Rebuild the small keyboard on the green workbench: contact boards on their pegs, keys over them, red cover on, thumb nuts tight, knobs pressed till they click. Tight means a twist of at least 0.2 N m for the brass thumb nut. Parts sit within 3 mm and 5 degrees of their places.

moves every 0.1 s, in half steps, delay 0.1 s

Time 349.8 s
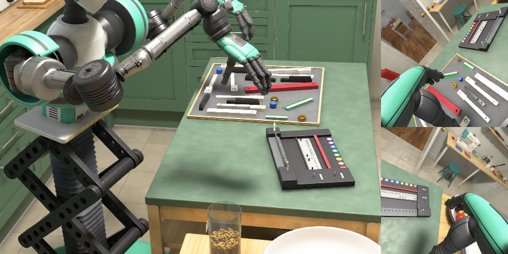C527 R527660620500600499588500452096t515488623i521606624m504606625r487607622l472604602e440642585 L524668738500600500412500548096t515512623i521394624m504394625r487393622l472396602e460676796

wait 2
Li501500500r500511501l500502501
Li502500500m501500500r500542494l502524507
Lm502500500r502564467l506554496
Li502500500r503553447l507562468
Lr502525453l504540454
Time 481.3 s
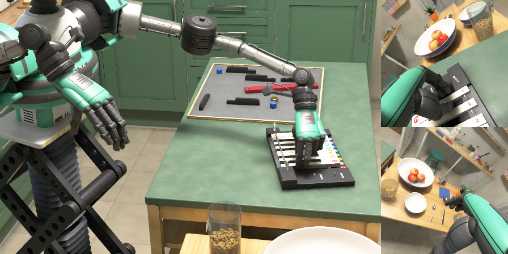C527 R447643526500600500589500455096t515488623i521606624m504606625r487607622l472604602e346625527 L562717618494600496495503600016t515470625i523438626m507438625r490457556l478458551e498648684

hold
Lr500500502l500500501
Ll501500502
Lr500500501
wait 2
L500480500
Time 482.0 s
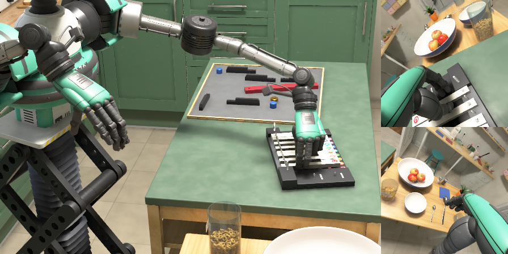C527 R447643526500600500589500455096t515488623i521606624m504606625r487607622l472604602e346625527 L562717618494600496495503600018t515470625i524436626m506438625r490458559l479459554e498648684

L499458506t500501500i500499500m500499500r500501501
L491444533500502500500i500499499r500500502l500501502
L480448568500506500500i500500499m500499500r500500503l500501504e505462599
L471466602500508498500m500499500r499499503l500501504e493466622
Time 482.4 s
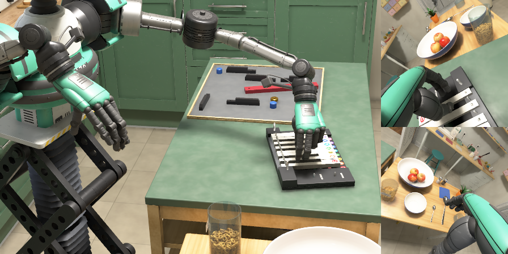C527 R447643525500600500589500455096t515488623i521606624m504606625r487607622l472604602e346625527 L561708622494600497496503600019t515471625i524436626m506437625r490458561l479460555e500642698

L465488623500508498500r500500502l500501504
L462498633502508500500r500500502l500500502
L462500633502510500500
L462500631502510500500l501500501
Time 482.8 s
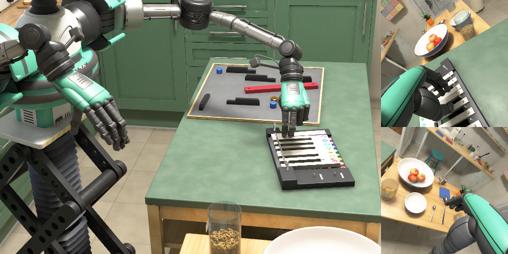C527 R447643526500600500589500455096t515488623i521606624m504606625r487607622l472604602e346625527 L555705644496600498500502600020t515471625i524436625m507436625r490458563l478461559e495639718

L462500633500510498500r500501501
L460500633500510498500e442486583
L462500635502510500500r500501501e446484569
L462500633502510500500r500501501
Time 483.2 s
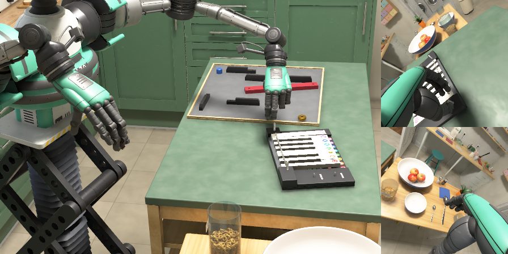C527 R447643526500600500589500455096t515488623i521606624m504606625r487607622l472604602e346625527 L547705672498600498507502600020t515471625i524436625m507436625r490459565l479461560e484638738

L462502633502510500500
L462500633502510498500
L462502631502510498500
L465504623500508500500
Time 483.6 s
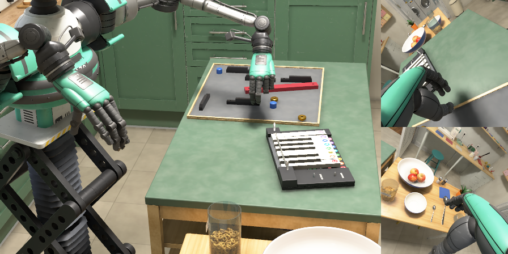C527 R447643526500600500589500455096t515488623i521606624m504606625r487607622l472604602e346625527 L539705700499600499514501599020t515471625i524436625m507436625r490460566l479461560e472635750

L468510612500508500500
L474520590502506500500
L482528567502506500500
L490530539
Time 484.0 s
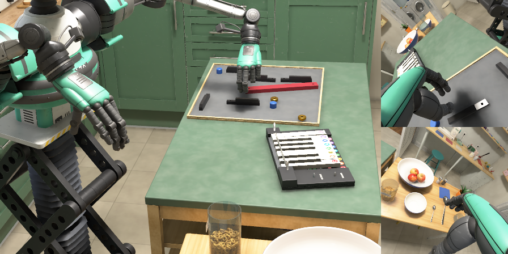C527 R447643526500600500589500455096t515488623i521606624m504606625r487607622l472604602e346625527 L532708723500600499519501598020t515471625i524436625m507436625r490460566l479461560e463633755

L496528518
L498518504
hold
hold
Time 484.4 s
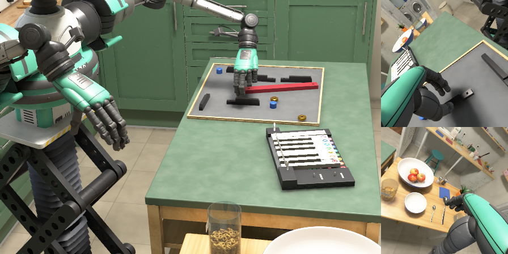C527 R447643526500600500589500455096t515488623i521606624m504606625r487607622l472604602e346625527 L531713728500600500521501598020t515471625i524436625m507436625r490460566l479461560e464634755

hold
L502512502500498500500
L504524502500496500500
L502528502
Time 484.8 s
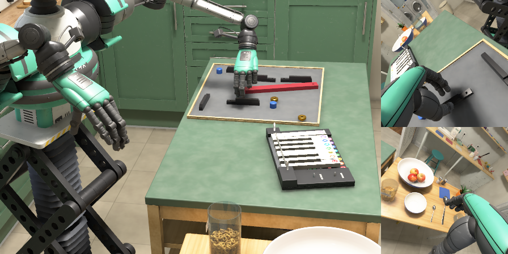C527 R447643526500600500589500455096t515488623i521606624m504606625r487607622l472604602e346625527 L531715729500600500520500598020t515471625i524436625m507436625r490460566l479461560e464634755

L500524500
L500518500
L500512500
hold
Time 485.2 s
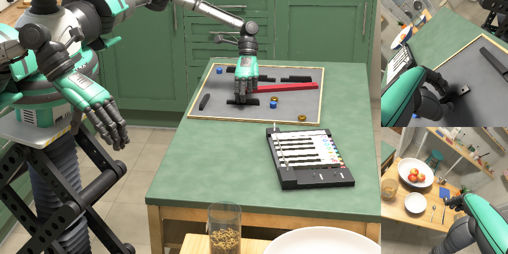C527 R447643526500600500589500455096t515488623i521606624m504606625r487607622l472604602e346625527 L531720729500600500519500598020t515471625i524436625m507436625r490460566l479461560e466635754

hold
Lt500495499i500502500m500502500
Lt500493499i500504500m500505500
Li500504500
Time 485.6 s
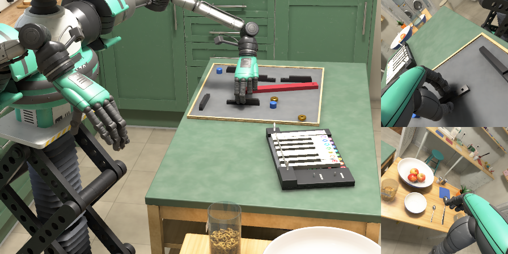C527 R447643526500600500589500455096t515488623i521606624m504606625r487607622l472604602e346625527 L531720729500600500519500598017t515469625i524437625m507437625r490460566l479461560e466635754

Lt500496500i500505500m500505500
Lt500497500i500505500m500505500
Lt500502500i500505500m499500500
Lt500497499i500501499m500502499
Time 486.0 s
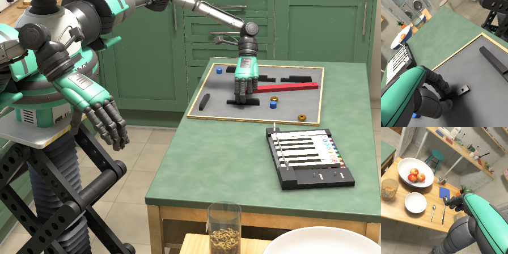C527 R447643526500600500589500455096t515488623i521606624m504606625r487607622l472604602e346625527 L531720728500600500519500598008t515465625i524442626m507442626r490460566l479461560e466635754

Lt501490497i499503499m500504498r500500498l500500498
Lt502482494i499505498m500507497r500500497l500500497
Lt502482494i499507498m499508497l501500497
Li499508497m499509496r500500497l501500497
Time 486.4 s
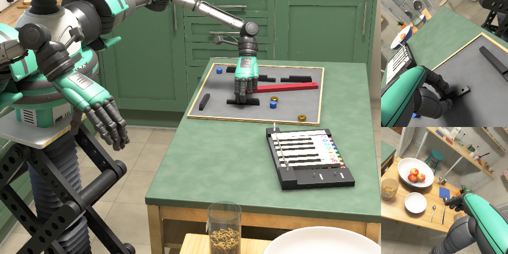C527 R447643526500600500589500455096t515488623i521606624m504606625r487607622l472604602e346625527 L531720729500600500519500598006t515463624i524442625m507442625r490460564l479461558e466635754

Li498508497r500500497
Ll500500498
Lr500500497l500500498
hold
L500498500r500499497l500499498
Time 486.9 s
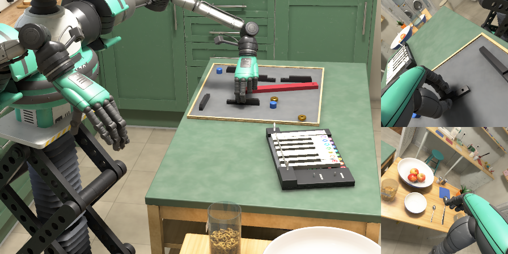C527 R447643526500600500589500455096t515488623i521606624m504606625r487607622l472604602e346625527 L531720729500600500519500598006t515463624i523442625m506442625r491460560l479461554e466635754

L500480500
L503458494
L511440469500496500500r499499499l500499498
L522434438500494500500
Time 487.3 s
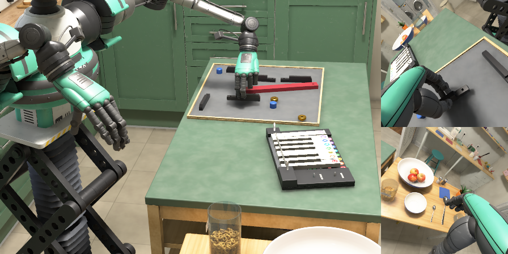C527 R447643526500600500589500455096t515488623i521606624m504606625r487607622l472604602e346625527 L532714728500600500519500598006t515463624i523442625m506442625r491459557l479460553e465634755

L535450405500494500500
L543474381498492500500r500499499l500499499
L548490372498490500500
L548498372498490500500e556510457
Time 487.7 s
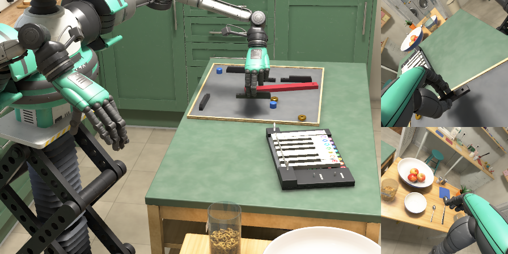C527 R446643526500600500589500455096t515488623i521606624m504606625r487607622l472604602e346625527 L539705706500600499514501599006t515463624i523442625m506442625r490458556l478459551e468634752

L548500370498490500500e559508447
L548498370498490498500e560508441
L546500372498490498500e558508435
L546500374498490498500
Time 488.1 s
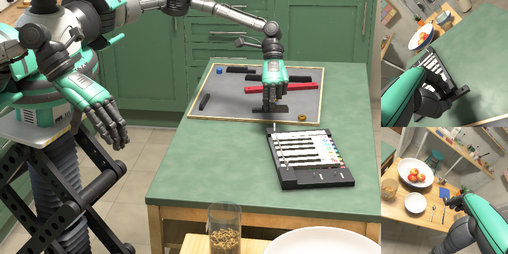C527 R447643526500600500589500455096t515488623i521606624m504606625r487607622l472604602e346625527 L549706679500600499507501600006t515463624i523442625m506442625r490458556l478458551e481637741

L545498380496490498500
L540500391496490498500
L532504411498492498500
L526508430500494498500
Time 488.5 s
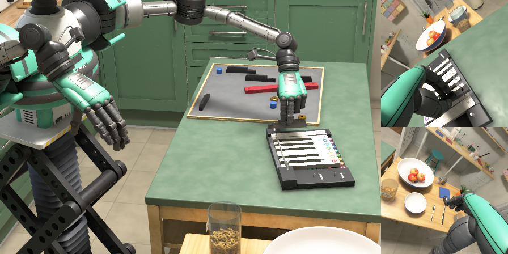C527 R447643526500600500589500455096t515488623i521606624m504606625r487607622l472604602e346626527 L558705654500600497500503600006t515463624i523442625m506442625r490458556l478458551e492639725

L518516455500496498500
L510522477
L503516492
hold
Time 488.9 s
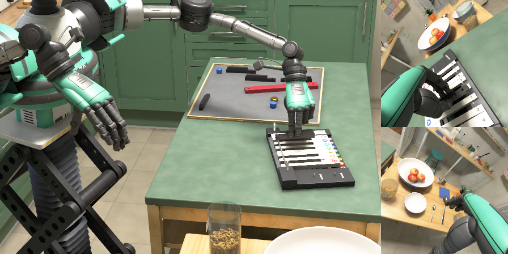C527 R447643526500600500589500455096t515488623i521606624m504606625r487607622l472604602e346626527 L562709645501600497497503600006t515463624i523442625m506442625r490458556l478458551e496641715

hold
hold
hold
hold
L498504502498500496500
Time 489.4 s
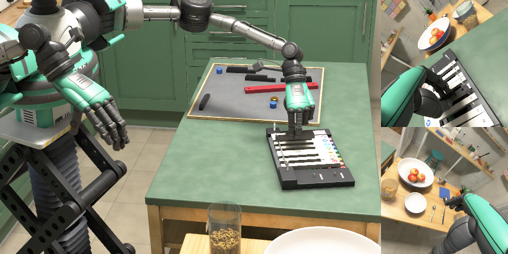C527 R447643526500600500589500455096t515488623i521606624m504606625r487607622l472604602e346626527 L562709645501600497497503600006t515463624i523442625m506442625r490458556l478458551e496642715

L496508502499500494500
L494510499499500492500
L496510500501500492500
L498512500e498496504
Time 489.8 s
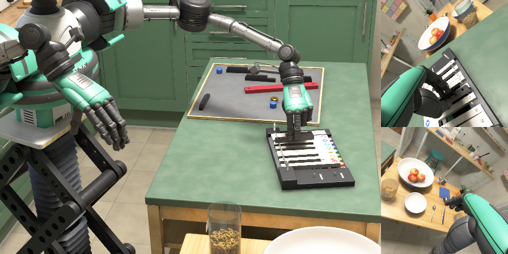C527 R447643526500600500589500455096t515488623i521606624m504606625r487607622l472604602e346626527 L561711645506600496497504600006t515463624i523442625m506442625r490458556l478458551e495642717

L500514500
L500514500
L500516500500500502500
L502512500499500506500
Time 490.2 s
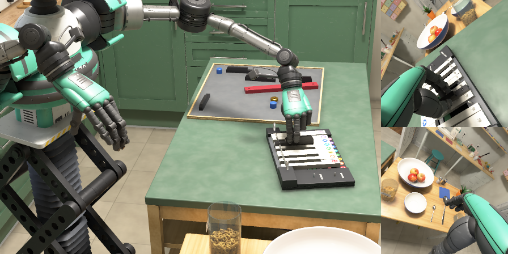C527 R447643526500600500589500455096t515488623i521606624m504606625r487607622l472604602e346625527 L561714646507600497497503600006t515463624i523442625m506442625r490458556l478458551e495642717

L502508500499500508500
hold
hold
hold
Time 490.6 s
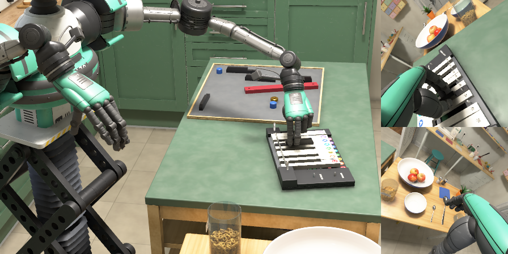C527 R447643526500600500589500455096t515488623i521606624m504606625r487607622l472604602e346625527 L561716646503600496497504600006t515463624i523442625m506442625r490458556l478458551e496644715

hold
hold
L500500502
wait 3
Lt500492498i500504499m500504498
